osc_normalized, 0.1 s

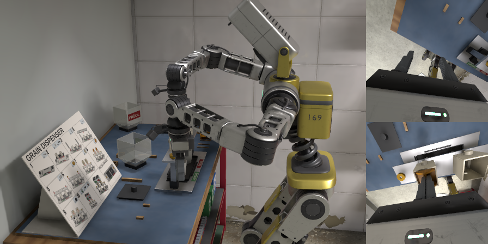R 416 65 998, 0 0 -100, 1 -100 0, 1. L 345 369 977, 1 0 -100, 29 -96 0, 66. Base. Camera 54 1654 1628, 20 -92 -35, -98 -20 -3

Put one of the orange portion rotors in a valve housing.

[0.000, 0.000, -0.013, 0.000, 0.000, 0.000, 0.99, 0.000, 0.000, 0.000, 0.000, 0.000, 0.000, -0.20, 0.000, 0.000, 0.000]
